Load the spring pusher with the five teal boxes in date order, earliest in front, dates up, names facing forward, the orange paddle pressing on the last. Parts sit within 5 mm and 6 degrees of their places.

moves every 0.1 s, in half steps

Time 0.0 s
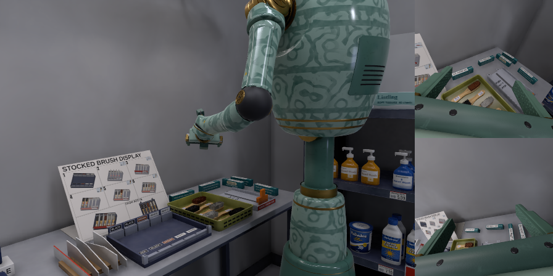C507 R569506656416537539550526583110e673501593 L495546564495540591600508501110e531503452

hold
B500500502
B500500507
B501501514
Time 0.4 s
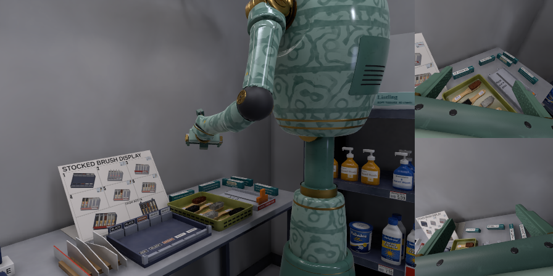C507 R567506655415537538549526583110e672501594 L495546562494540591600508503110e532503452

B502501521
B502501529
B502502536
B503502542
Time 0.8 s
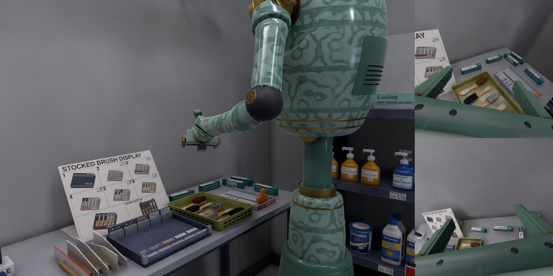C507 R553506652412537530541526588110e665501600 L490546553485540590599508512110e537503447

B503502548
B503502554
B504503559
B505503564
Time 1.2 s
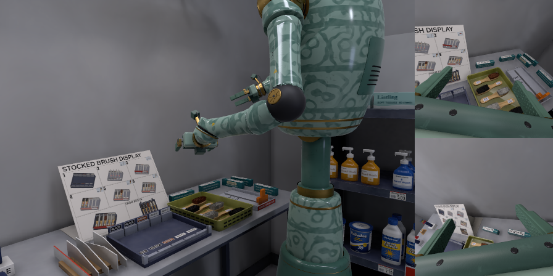C507 R530506643408537514525526593110e649501610 L485546534470540587595509529110e548503438

B505503568
B504504572
B504504576
B505503578
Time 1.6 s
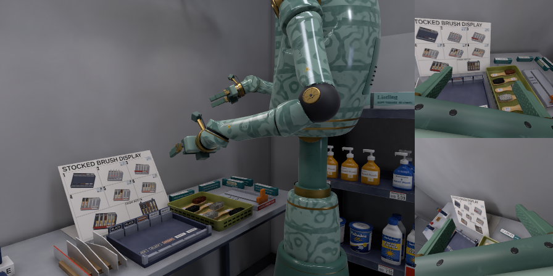C507 R502506625407537493504526596110e626501620 L482546509452540578587508549110e565503430

B505504581
B505504583
B506504583
B506504583
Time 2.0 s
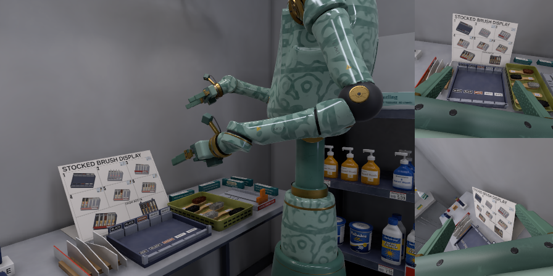C507 R476506599412537471479526594110e598501624 L486546481434540563572508569110e586503425

B505504583
B505504583
B505504580
B505504578
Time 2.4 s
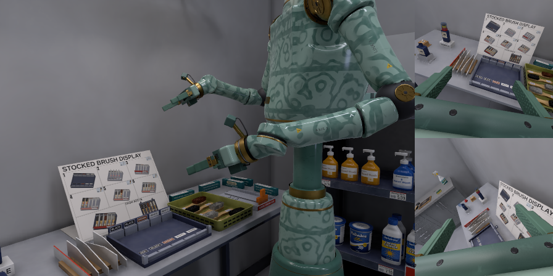C507 R458506567422537450457526586110e570501622 L497546455420540545552508585110e607503425

B505503575
B505503572
B504503568
B504503563
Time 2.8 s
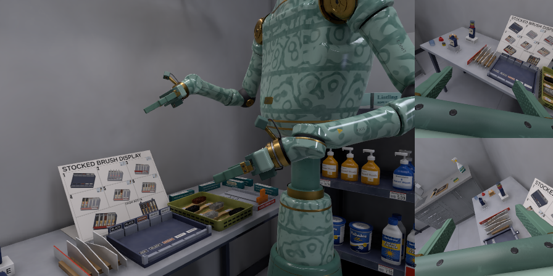C507 R449506537435537434439526575110e546501614 L511546436413540527533508594110e625503430

B504503558
B503503553
B503502547
B503502541
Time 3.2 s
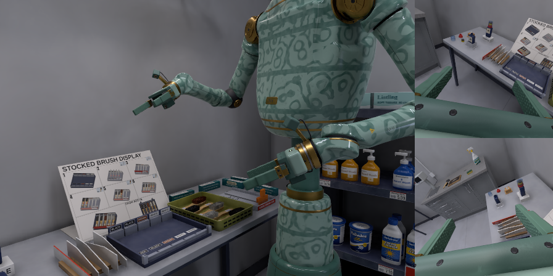C507 R447506514446537425428526565110e530501604 L523546424409540513518508598110e638503436

B502501534
B502501527
B502501521
B501501513
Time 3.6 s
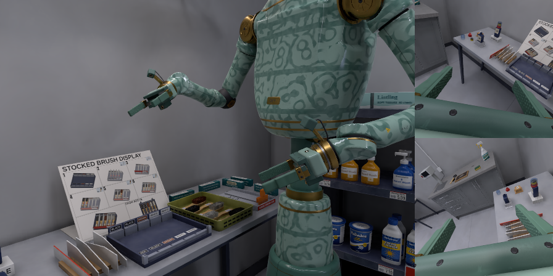C507 R447506502451537421424526559110e522501598 L530546418409540506510508599110e644503441

B500500506
hold
hold
hold
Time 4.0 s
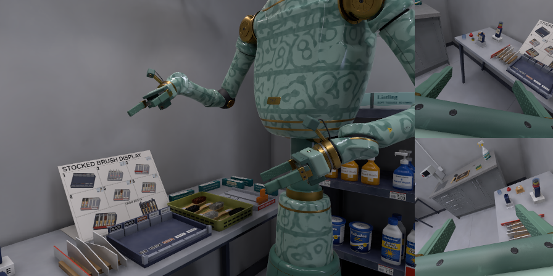C507 R447506502452537421423526559110e521501598 L531546418409540505510508599110e645503441

hold
hold
hold
hold
hold
